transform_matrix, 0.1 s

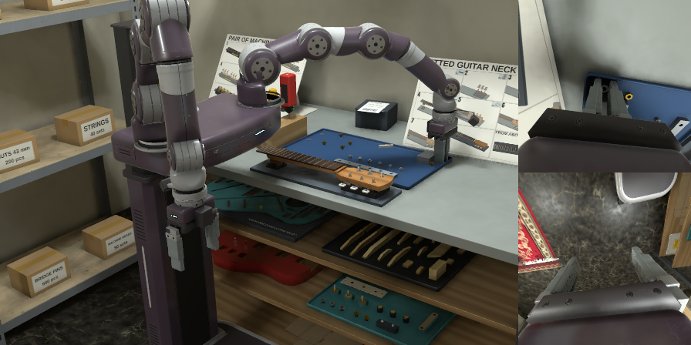R 301 -338 86, 0 0 -100, 0 100 0, 94. L 425 589 17, 0 0 -100, -4 -100 0, 15. Base. Camera 1188 -1164 767, -60 70 -39, 77 63 -5
right matrix: -1.000 0.000 -0.002 0.301 0.000 1.000 0.001 -0.338 0.002 0.001 -1.000 0.086; gripper: 0.094
left matrix: 0.999 -0.040 -0.003 0.425 -0.040 -0.999 0.000 0.589 -0.003 0.000 -1.000 0.017; gripper: 0.015
base: 0.000 0.000 0.000

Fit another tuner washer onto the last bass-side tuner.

right matrix: -1.000 0.000 -0.003 0.301 0.000 1.000 0.001 -0.337 0.003 0.001 -1.000 0.087
left matrix: 0.999 -0.040 -0.002 0.425 -0.040 -0.999 0.001 0.590 -0.002 -0.001 -1.000 0.019
